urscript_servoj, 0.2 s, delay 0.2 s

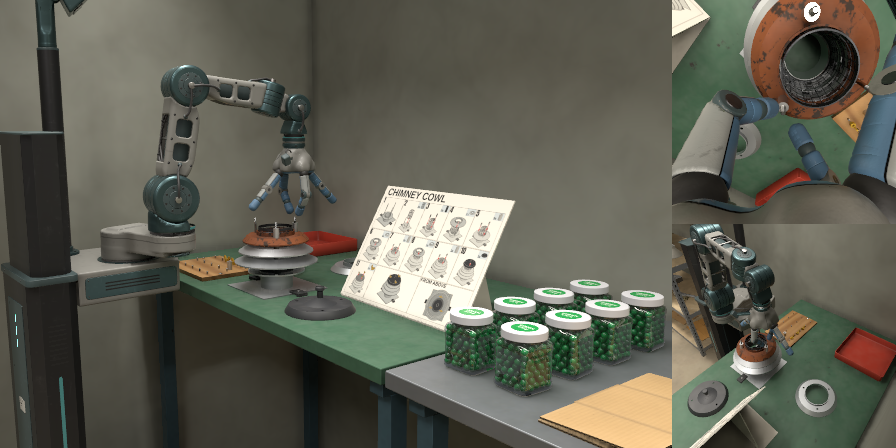R joints 74 -64 2 105 -2 73 -96, 431 -208 203, 0 1 -100, 3 100 1, 22, tips 0 -21 158, 124 0 139, 0 21 157, -124 0 138. Torso joints 582. Base. Camera -610 -1707 437, 61 78 -15, 78 -62 -1
servoj([1.2842, -1.1218, 0.0340, 1.8356, -0.0270, 1.2776, -1.6753])
rq_move(220)
set_thumb([0.000, -0.021, 0.158])
set_index([0.124, 0.000, 0.139])
set_middle([0.000, 0.021, 0.157])
set_ring([-0.124, 0.000, 0.138])
set_torso([0.582])
set_base([0.000, 0.000, 0.0000])

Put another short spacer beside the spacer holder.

servoj([1.2861, -1.1315, 0.0370, 1.8576, -0.0083, 1.2468, -1.6841])
set_thumb([0.000, -0.021, 0.157])
set_index([0.123, 0.000, 0.139])
set_base([0.000, 0.000, -0.0001])
